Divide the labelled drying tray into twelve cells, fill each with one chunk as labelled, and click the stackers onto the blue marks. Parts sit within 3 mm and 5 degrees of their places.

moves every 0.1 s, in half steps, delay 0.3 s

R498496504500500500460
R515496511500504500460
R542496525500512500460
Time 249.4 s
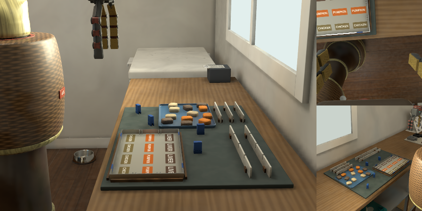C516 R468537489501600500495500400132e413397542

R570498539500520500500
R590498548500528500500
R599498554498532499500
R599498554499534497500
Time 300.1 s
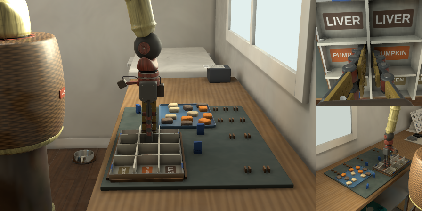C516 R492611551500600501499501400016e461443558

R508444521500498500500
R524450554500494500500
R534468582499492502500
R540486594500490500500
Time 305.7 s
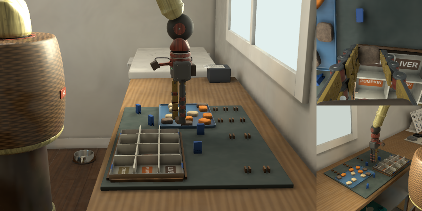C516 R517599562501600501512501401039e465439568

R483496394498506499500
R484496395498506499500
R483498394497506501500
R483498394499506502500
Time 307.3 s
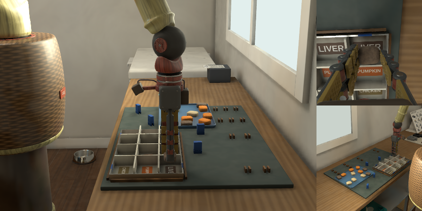C516 R507601497500600500499500400039e456446528

hold
R498496504
R498496504500502500500
hold
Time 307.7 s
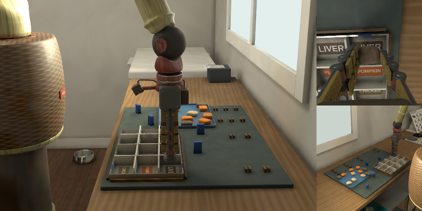C516 R507601497500600500499500400039e456446528

R498508504
R498530504
R498540504
R498534504
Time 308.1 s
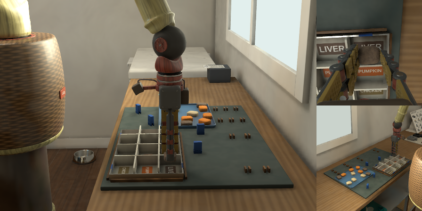C516 R507601498500600500499500400039e456446528

R498520504498500499505
R498508504
hold
R497498501500500500500
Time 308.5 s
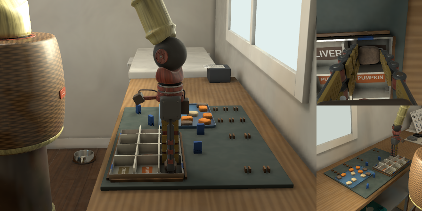C516 R507609498500600500499500400039e459452527

hold
hold
hold
hold
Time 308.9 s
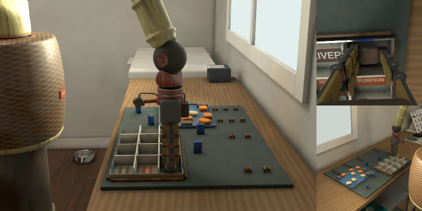C516 R507610498500600500498500400042e459453527

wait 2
R500466504500502500508
R501438513500506500500
R506438546500518500500
R509464585500530500500
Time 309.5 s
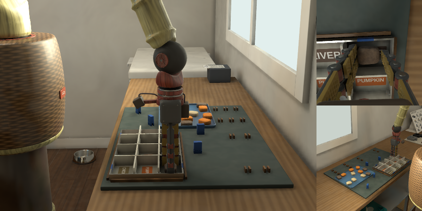C516 R507610498500600500498500400044e459453527

R514484602500538500500
R517494606500540500500
R516498605502540501500
R514496604502538501500
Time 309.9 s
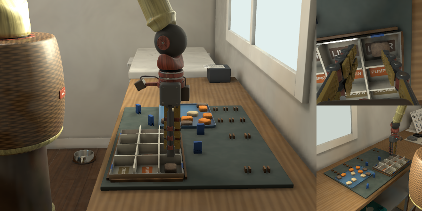C516 R508601507500600500486500401049e458444534

R514496604500538500500
R514496604500540500500
R516496605501540498500
R516496605503538499500
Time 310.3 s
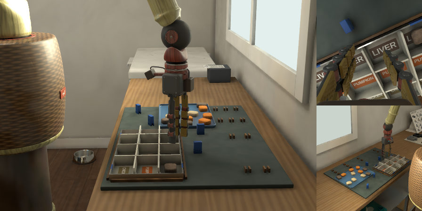C516 R512600529500600500458500409052e462441547

R514496604503538499500
R514496602500540500500
R514496602500540500500
R516496603503540499500
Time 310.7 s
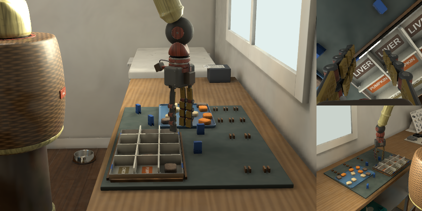C516 R516600552500600500434500425052e465440562

R514498602503540499500
R515498600501540498500
R515496600501538498500
R514498598503536499500
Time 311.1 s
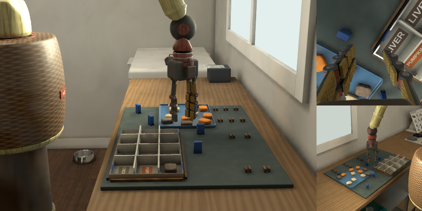C516 R519600574500600499415500448052e466441576

R510508578503530499500
R507514555503520499500
R503508528
hold
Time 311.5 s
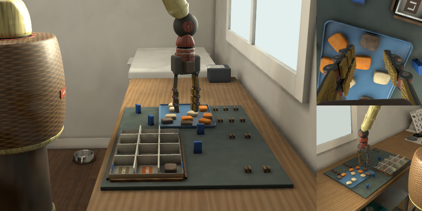C516 R523600596500600499404500473052e467443590

R499496497501500498500
R497496497
hold
hold
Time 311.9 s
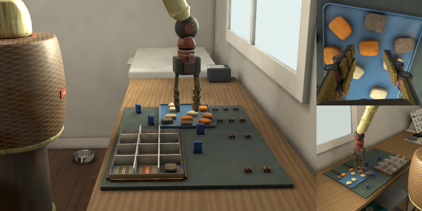C516 R524603604500600500402500482052e468445594

hold
hold
R498496495
hold
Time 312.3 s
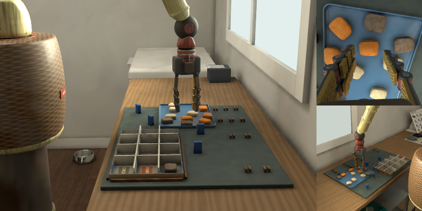C516 R524603604501600500402501482052e468445594

hold
hold
R499516497500502500500
R500532496500504500500
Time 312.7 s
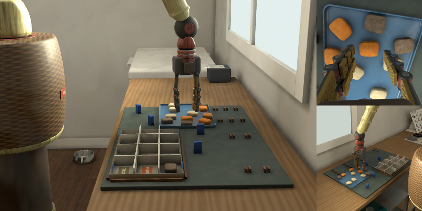C516 R524602604501600500402501482052e468445594

R498536495
R500524496500500500486
R497512497
R496502498
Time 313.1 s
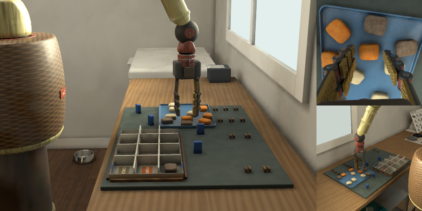C516 R525607604501600500401501484052e470449594

hold
hold
hold
hold
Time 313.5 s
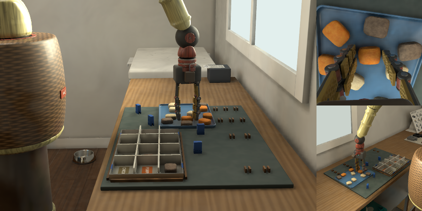C516 R525610603500600500401500484045e471452594

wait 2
R498468495500496500500
R495440487500492500500
R487434455501480498500
R471454422502468501500
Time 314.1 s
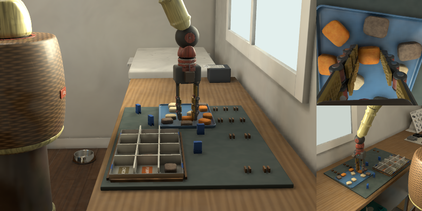C516 R525610603500600500401500484040e471452594

R467476401501462503500
R467490396499462502500
R467498396499462502500
R467498396500460500500
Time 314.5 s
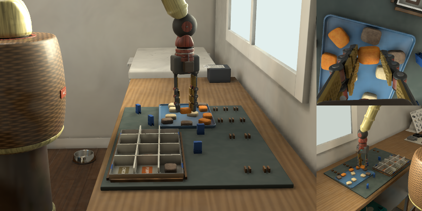C516 R522600595501600500405501470040e467441588

R465496395500460500500
R465496395498462499500
R465496395497462501500
R465496395497460501500
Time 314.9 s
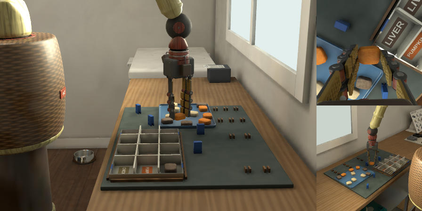C516 R515599573500600501417501444040e464438574

R467498396498460499500
R467498396500462500500
R465498395499462502500
R465496395497462501500
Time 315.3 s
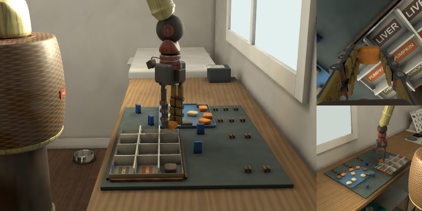C516 R508599550500600500437501423040e461437560

R466498398498462499500
R466498398498460499500
R466498398497460501500
R470498400497462501500
